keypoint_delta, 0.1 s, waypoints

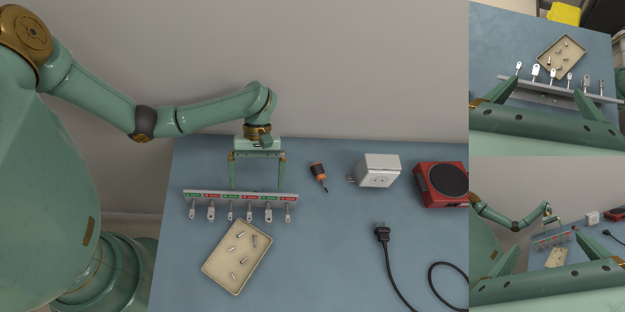R 5 537 -2, 10 18 98, 99 8 -12, 110. L 58 755 387, 1 76 -65, -100 5 3, 110. Camera 865, 0 85 53, 100 0 0

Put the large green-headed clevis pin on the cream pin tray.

R500500500 L506500506488508523488523520
